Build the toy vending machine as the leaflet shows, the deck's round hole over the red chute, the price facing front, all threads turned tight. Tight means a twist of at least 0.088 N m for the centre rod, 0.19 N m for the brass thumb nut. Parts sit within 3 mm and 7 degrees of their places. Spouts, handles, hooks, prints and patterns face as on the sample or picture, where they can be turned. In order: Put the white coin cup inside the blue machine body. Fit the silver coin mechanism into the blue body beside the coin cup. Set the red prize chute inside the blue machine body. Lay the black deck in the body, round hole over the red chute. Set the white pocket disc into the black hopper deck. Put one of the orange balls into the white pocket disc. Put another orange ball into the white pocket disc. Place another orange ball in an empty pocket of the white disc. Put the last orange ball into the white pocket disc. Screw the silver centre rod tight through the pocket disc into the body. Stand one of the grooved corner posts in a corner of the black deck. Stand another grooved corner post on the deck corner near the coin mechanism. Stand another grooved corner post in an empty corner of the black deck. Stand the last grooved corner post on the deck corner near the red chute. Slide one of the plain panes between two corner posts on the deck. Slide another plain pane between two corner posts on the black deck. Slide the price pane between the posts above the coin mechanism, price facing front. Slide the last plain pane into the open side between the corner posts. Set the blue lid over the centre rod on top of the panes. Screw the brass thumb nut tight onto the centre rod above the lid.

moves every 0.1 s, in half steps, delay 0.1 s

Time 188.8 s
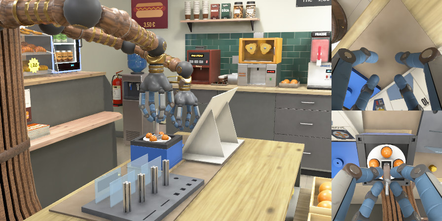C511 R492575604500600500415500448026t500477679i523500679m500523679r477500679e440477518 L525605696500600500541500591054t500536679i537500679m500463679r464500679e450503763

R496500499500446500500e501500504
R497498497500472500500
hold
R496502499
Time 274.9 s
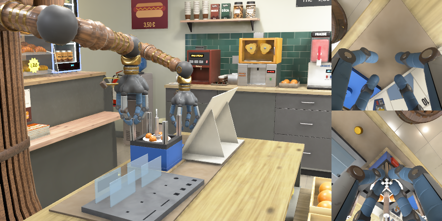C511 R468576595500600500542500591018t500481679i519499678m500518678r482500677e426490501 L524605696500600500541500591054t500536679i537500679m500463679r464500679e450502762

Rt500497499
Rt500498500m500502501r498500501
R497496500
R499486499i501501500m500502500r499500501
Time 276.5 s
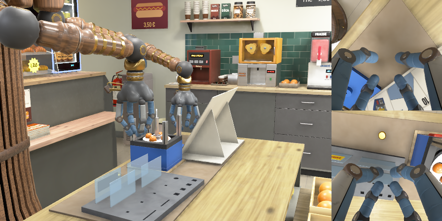C511 R475583557500600501593500536026t500477679i523500679m500522679r477500679e403495484 L524605695500600500541500591054t500536679i537500679m500463679r464500679e450502762

R503566469499518499500
R502556487499508499500e500530508
R497546497e507520510
R497540503
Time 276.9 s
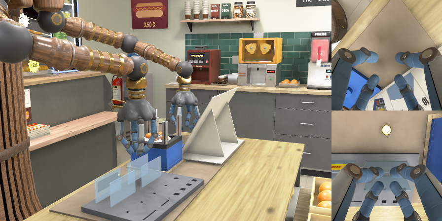C511 R476596553500600500596500527026t500477679i523500679m500522679r477500679e400502484 L524605695500600500541500591054t500536679i537500679m500463679r464500679e450502762

R497536503
R499528501
R497520500
R497512500
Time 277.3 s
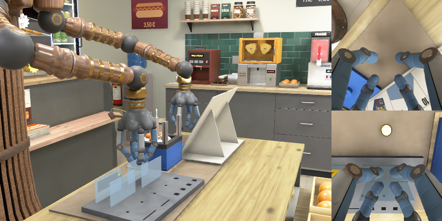C511 R476603553500600500596500528026t500477679i523500679m500522679r477500679e400506485 L524605695500600500541500591054t500536679i537500679m500463679r464500679e450502762

hold
hold
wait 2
R499496501t500502500i497500500m500498500r502500500
Rt500505500i494500500m500496500r505500500
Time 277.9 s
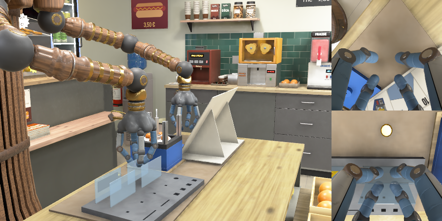C511 R476603553500600500596500528025t500477679i523500679m500522679r477500679e400506485 L524605695500600500541500591054t500536679i537500679m500463679r464500679e450502762

R499496501t500505500
R499496499t500505500i494500499m500495500r505500500
R499486499t500505500i494500499m500495500r506500500
R497470500t500505500i494500500m500495500r506500500
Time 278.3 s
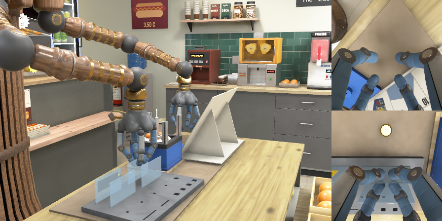C511 R476602553500600500596500528015t500483679i516500679m500518679r482500679e400506485 L524605695500600500541500591054t500536679i537500679m500463679r464500679e450502762

R496452501t500505500i495500500m500495500r506500500e507474496
R497436503t500506500i499500500m500495500r502500499e509464494
R500422503500498500500t500504497i493500496m500494496r507500496e513456496
R501414510500494500500t500510493i483500490m500484490r517500489
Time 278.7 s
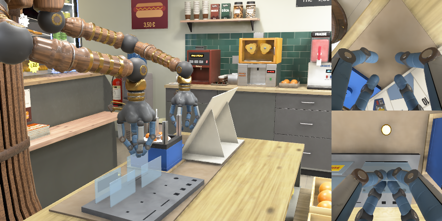C511 R476591553501600500596499528008t500487680i514500680m500515680r485500680e401498483 L524605695500600500541500591054t500536679i537500679m500463679r464500679e450502762

R507408527499482501500t500516488i474500482m500476483r526499482
R513406545499468501500t500517489i474500482m500476483r527499482
R519410563499456501500m501477484e563444533
R523416575499448501500r525499484
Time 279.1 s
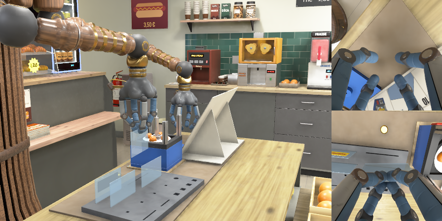C511 R479570560501600499590500545003t500489678i511500678m499512677r488500678e409486486 L524605695500600500541500591054t500536679i537500679m500463679r464500679e450502762

R526422584499442501500
R526426587499440501500
R524430588497438500500e573458566
R526434589497436500500e571458570
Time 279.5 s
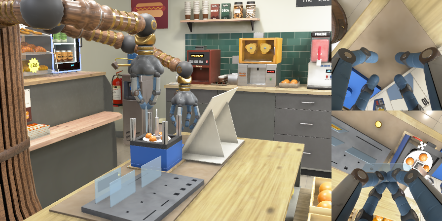C511 R485554579500600498561502579003t500489678i511500678m499512677r488500678e424476498 L525605696500600500541500591054t500536679i537500679m500463679r464500679e450502762

R527442591499436499500e565466573 Le506500492
R525454592499434499500e561474577
R527468591499434499500e558488580
R526486589499436499500e551500576
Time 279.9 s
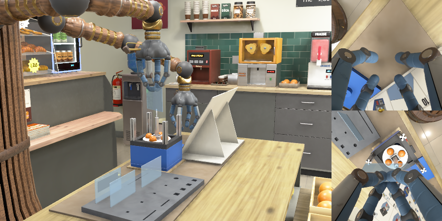C511 R491542599502600496514503599003t500489678i511500678m499512677r488500678e438469515 L524605696500600500541500591054t500536679i537500679m500463679r464500679e450502762

R523508581500442497500i476501483m502478485r525498483e544508571
R517526570500448497500e534514561
R513534548500462497500e523522544 Le504508493
R508536528500476497500e515528527
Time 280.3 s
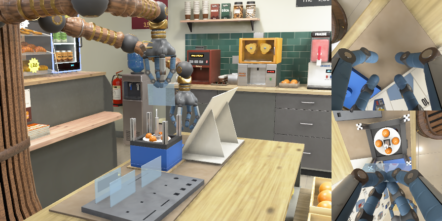C511 R497545617504600496472504596003t500489678i511500678m500512677r488500678e445472528 L524605696500600500541500591054t500536679i537500679m500463679r464500679e450502762

R501530513e508520514
R497526500r525497484
R497512497501500499500
hold
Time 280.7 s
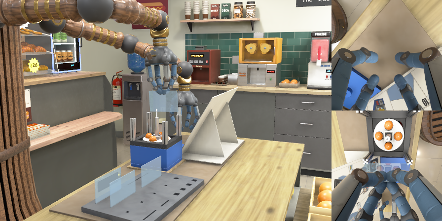C511 R498551620505600497465505594003t500489678i511500678m500512677r488500678e446474529 L524605696500600500541500591054t500536679i537500679m500463679r464500679e450502762

hold
R497496497
hold
R496500496
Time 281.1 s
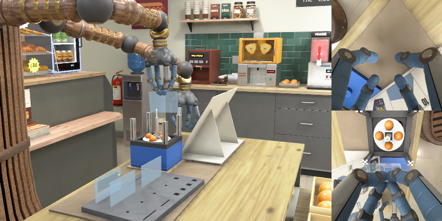C511 R498551620505600497465505594003t500489678i511500678m500512677r488500678e446474529 L524605696500600500541501591054t500536679i537500679m500463679r464500679e450502762

R494506497
R494506500
R494504500m503478486r525496484
R494508500
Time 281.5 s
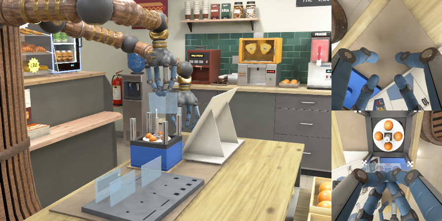C511 R498553620505600497465505594003t500489678i511500678m500512677r488500678e446475529 L524605696500600500541501591054t500536679i537500679m500463679r464500679e450502762

R497512497
R503514494503500506500
R510512493505500511500
R506508494
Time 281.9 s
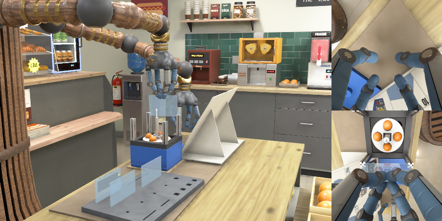C511 R499556619501600499465501594004t500489678i511500678m500512677r488500678e446478529 L524605696500600500541500591054t500536679i537500679m500463679r464500679e450502762

hold
hold
hold
hold
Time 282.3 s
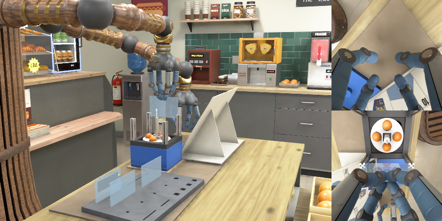C511 R499556619500600499465501594004t500489678i511500678m500512677r488500678e446479529 L524605696500600500541500591054t500536679i537500679m500463679r464500679e450502762

R499506499
R500518497
R497532497i476502483m504478485r525495483
R496542499e503520509
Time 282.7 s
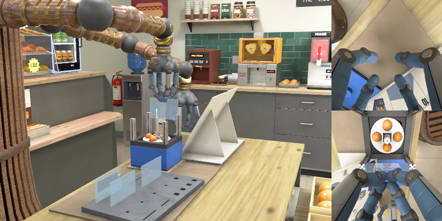C511 R499560619500600499465501594004t500489678i511500678m500512677r488500678e446481530 L524605696500600500541501591054t500536679i537500679m500463679r464500679e450502762

R496548499500500500500
R499546499
R497542500
R496532499
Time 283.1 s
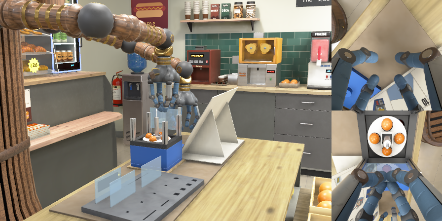C511 R499571619499600499465501594004t500489678i511500678m500512677r488500678e446487531 L524605696500600500541500591054t500536679i537500679m500463679r464500679e450502762

R497522497
R497512497
hold
hold
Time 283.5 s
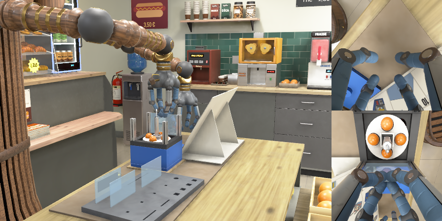C511 R499574619500600499465501594004t500489678i511500678m500512677r488500678e446489531 L524605696500600500541500591054t500536679i537500679m500463679r464500679e450502762

Rt500512493i481502488m503483490r519496488
Rt500504498i493501497m501494497r507498497
Rt500499500i501500500m500501500r499500500
R497500497t500499500m500501500r499500500
Rt500498499i502500499m500502499r499500499
Rt500498499i502500499m501502499r498499499
Rt500494500i507501500m501506500r494499500
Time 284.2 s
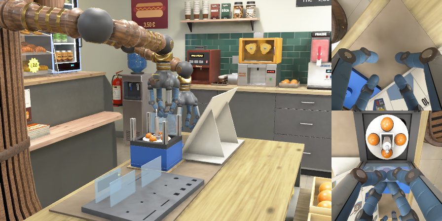C511 R499574619500600499465501594008t500486678i513499678m499514678r486501679e446489531 L524605696500600500541501591054t500536679i537500679m500463679r464500679e450502762

Rt500490501i510501501m501510501r490499500
Rm500508501
Rt500496501i505500501m500504501r495500501
R497496500r499500501
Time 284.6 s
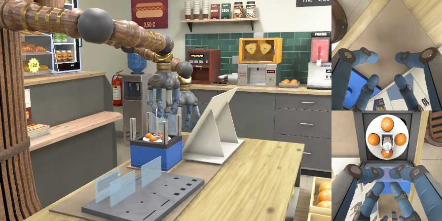C511 R499575619500600499465501594026t500477679i522500679m500523678r477500678e446489531 L524605696500600500541501591054t500536679i537500679m500463679r464500679e450502762

R499484499e503486503
R497468497
R496452493500502500500
R493442484500510500500
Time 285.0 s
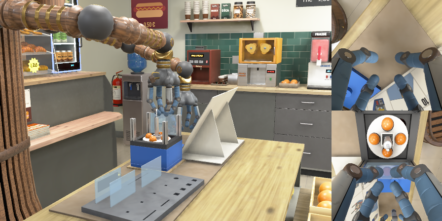C511 R499570619500600499465501594026t500477679i523500679m500523679r477500679e446485530 L524605696500600500541501591054t500536679i537500679m500463679r464500679e450502762

R491440459500526500500
R488446431501542501500e475474449
R484466406501558501500e463486433
R483490394500568500500e454498427
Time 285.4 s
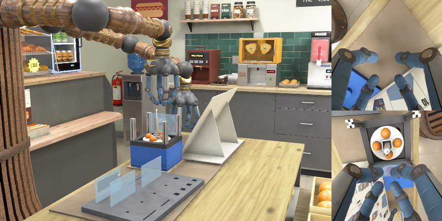C511 R497558608500600500489500599026t500477679i523500679m500523679r477500679e440479518 L524605696500600500541501591054t500536679i537500679m500463679r464500679e450502762

R482512389500570500500e447512426
R482526389500570500500e444522431
R482538389500572500500e442524434
R482544389500572500500
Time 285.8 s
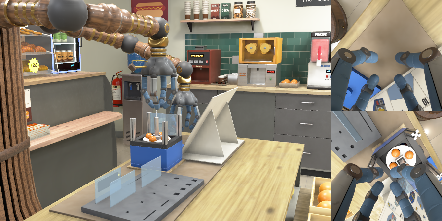C511 R494561584500600500543500590026t500477679i523500679m500523679r477500679e426483501 L524605695500600500541501591054t500536679i537500679m500463679r464500679e450502762

R482550389500570500500
R483554391500570500500e440536452
R482564398499566501500e447536462
R483572408499560501500e450546471
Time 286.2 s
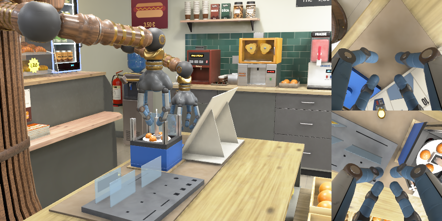C511 R490574560500600500584500555026t500477679i523500679m500523679r477500679e411491489 L524605695500600500541500591054t500536679i537500679m500463679r464500679e450502762

R488576433499544499500e462550484
R492574457499528499500e480542497
R495564480499514499500e496536507
R497554494e503532511
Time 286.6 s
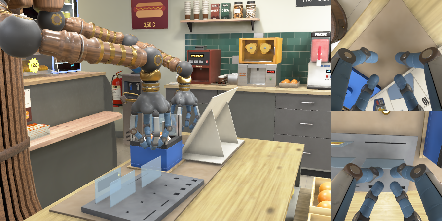C511 R488591546500600500596500527026t500477679i523500679m500523679r477500679e405500486 L524605695500600500541500591054t500536679i537500679m500463679r464500679e450502762

R497544500e507526513
R499536501
R497528500
R496524501500500500500
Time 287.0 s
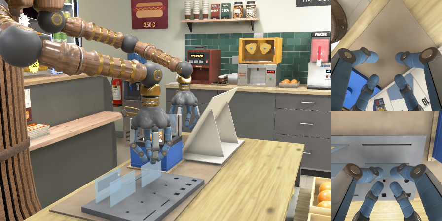C511 R488600546500600500596500527026t500477679i523500679m500523679r477500679e405505488 L524605695500600500541500591054t500536679i537500679m500463679r464500679e450502762

R497512500
hold
hold
R499498501
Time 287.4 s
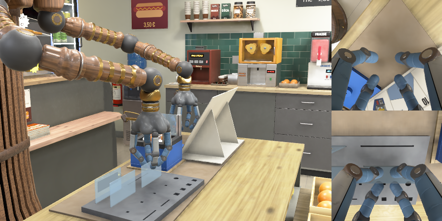C511 R488603546500600500596500527026t500477679i523500679m500523679r477500679e404506488 L524605695500600500541500591054t500536679i537500679m500463679r464500679e450502762

hold
hold
hold
R499498501
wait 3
Rt500505500i495500500m500496500r505500500
hold
Rt500506500i495500500m500496500r506500500
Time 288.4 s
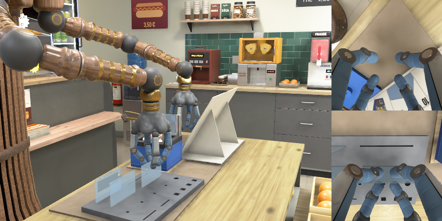C511 R488603546500600500596500527020t500481679i520500679m500521679r480500679e405506488 L524605695500600500541500591054t500536679i537500679m500463679r464500679e450502762

Rt500506500i495500500m500495500r506500500
Rt500505500i495500500m500495500r506500500
Rt500506500i494500500m500495500r506500500
Ri494500500m500495500r504500499
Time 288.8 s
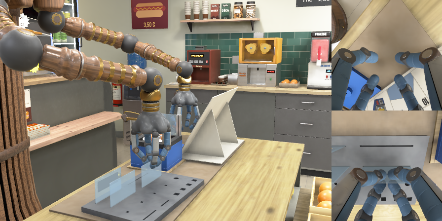C511 R488603546500600500596500527010t500486680i515500679m500516679r486500680e405506488 L524605695500600500541500591054t500536679i537500679m500463679r464500679e450502762

Rt500500499i494500500m500495500r501500499
Rt500505497i494500497m500495497r508499496
Rt500512493i485500490m500485491r518499490
Rt500519489i477501483m501478484r527499483
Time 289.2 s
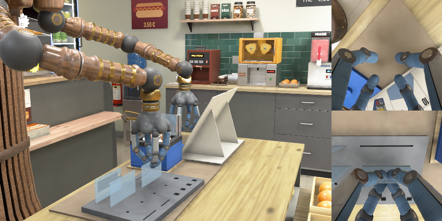C511 R488603546500600500596500527006t500488679i512500679m499513679r487501679e405506488 L524605695500600500541500591054t500536679i537500679m500463679r464500679e450502762

Rt500519488i474500482m501475483r528499481
R497490500i475500483
R497478500r527498482
R497462500
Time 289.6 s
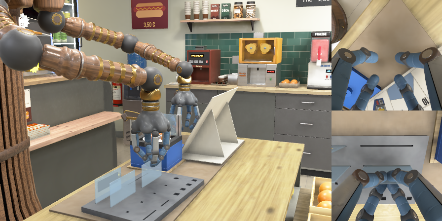C511 R488601546500600500596500527003t500490678i511500678m500512678r488501679e405505488 L524605695500600500541500591054t500536679i537500679m500463679r464500679e450502762

R497446503e510468496
R500430503
R501414504
R510406516
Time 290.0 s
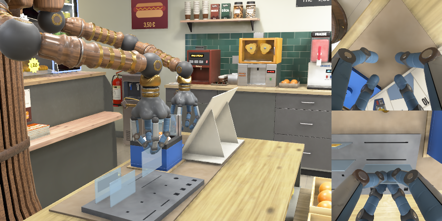C511 R489586547500600500596500527003t500490678i511500678m500512678r488501679e405497486 L524605695500600500541500591054t500536679i537500679m500463679r464500679e450502762

R524404530499498501500e544448519
R535408547497496503500e560448533
R543416564497496503500e571454548
R544426577499496501500e576460558
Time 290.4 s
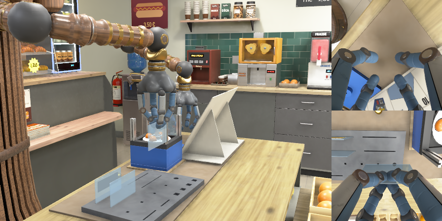C511 R496566556499600498596501529003t500490678i511500678m500512678r488501679e416486491 L524605695500600500541500591054t500536679i537500679m500463679r464500679e450502762

R541432583499496501500
R535440588497496503500r526497483
R530446594497494500500e570472575
R523458595497494500500e563478576
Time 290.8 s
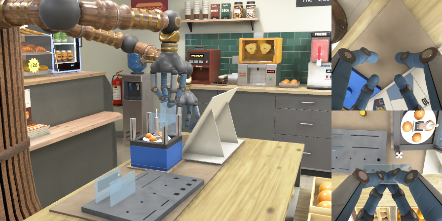C511 R505553576498600496595503532003t500489678i511500678m500512678r488501679e431479506 L525605696500600500541500591054t500536679i537500679m500463679r464500679e450502762

R516472594497496500500e557488576
R507488582499496501500e547496569
R502502565499496501500e535502553
R499506542
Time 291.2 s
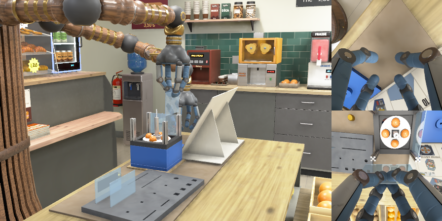C511 R508549594497600494594505535003t500489678i511500678m500512678r488501679e441476520 L525605696500600500541500591054t500536679i537500679m500463679r464500679e450502762

R497512523
R498506507
R496506499
Ri475500483r526496483
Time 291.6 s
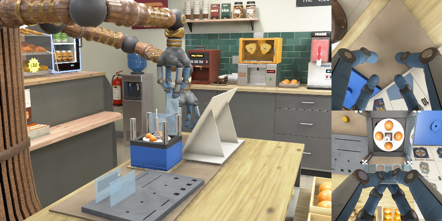C511 R508551598497600494593505535003t500489678i511500678m500512678r488501679e442478522 L524605696500600500541500591054t500536679i537500679m500463679r464500679e450502762

hold
hold
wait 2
R496498496
hold
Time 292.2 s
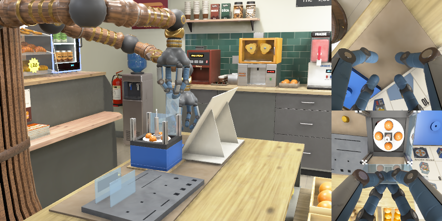C511 R508551598497600494593505535003t500489678i511500678m500512678r488501679e442478522 L524605696500600500541501591054t500536679i537500679m500463679r464500679e450502762

hold
hold
R496502496
R494508494
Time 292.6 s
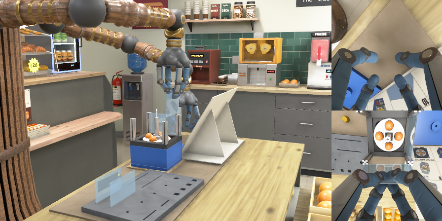C511 R508552597497600494593505535003t500489678i511500678m500512678r488501679e442478521 L524605696500600500541501591054t500536679i537500679m500463679r464500679e450502762

R496510496t499517490r526495483
R497510497
R497506500
R499502504
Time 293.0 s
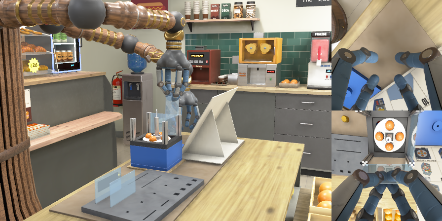C511 R507554597497600494593505535003t500489679i511500678m500512678r488501679e442479521 L524605696500600500541500591054t500536679i537500679m500463679r464500679e450502762

R499504501
R497512497
R494516491504500496500
R492514489507502493500
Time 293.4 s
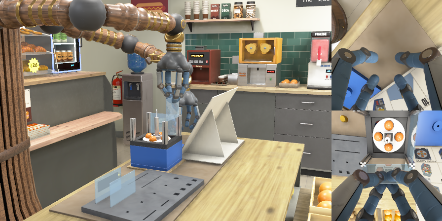C511 R508557597498600495593504535003t500489679i511500678m500512678r488501679e441481520 L524605696500600500541501591054t500536679i537500679m500463679r464500679e450502762

R492506491
hold
hold
R497500500
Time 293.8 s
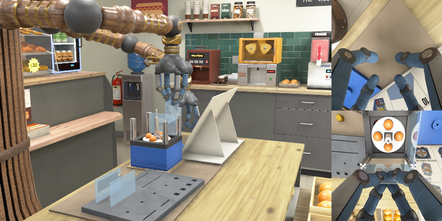C511 R507558596500600497594501535003t500489679i511500678m500512678r488501679e440482518 L524605695500600500541500591054t500536679i537500679m500463679r464500679e450502762

hold
R496498499501500499500
R496502499
R497512497t499517489r526494483
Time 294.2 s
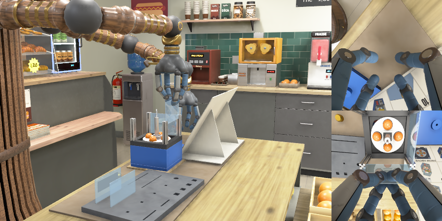C511 R507558596500600498594501535003t500489679i511500678m500512678r488501679e439483518 L524605696500600500541501591054t500536679i537500679m500463679r464500679e450502762

R497526497e504514510
R496538499e504518510
R497546500e503524509
R497550497e501528507
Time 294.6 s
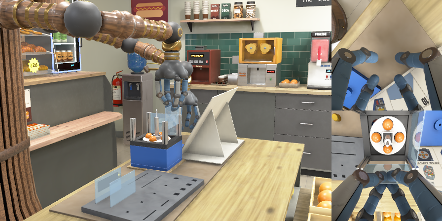C511 R507566596500600498594501535003t500489679i511500678m500512678r488501679e439487518 L524605696500600500541501591054t500536679i537500679m500463679r464500679e450502762

R497542497
R497536497
R496528499
R497516500
